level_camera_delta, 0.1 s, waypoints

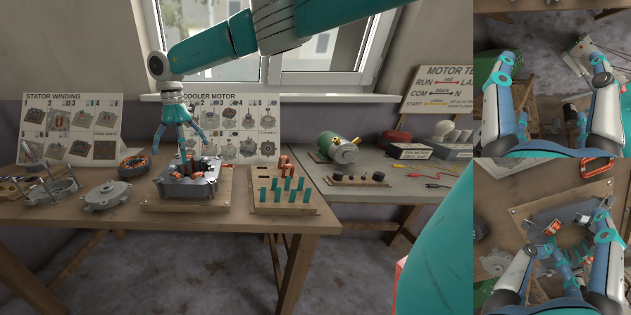R -168 185 449, 5 100 -7, 47 -8 -88, 0, tips 0 -4 122, 75 0 122, 0 6 123, -75 0 122. L -382 -129 88, 0 100 0, 75 0 66, 126, tips 0 73 123, 73 0 123, 0 -73 123, -73 0 123. Head -41 26. Camera 290, 0 44 90, 100 0 0

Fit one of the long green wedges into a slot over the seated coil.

R499513500501500501500t500523481i500500500m500467468r500500500 L500500500500500500500 E501499
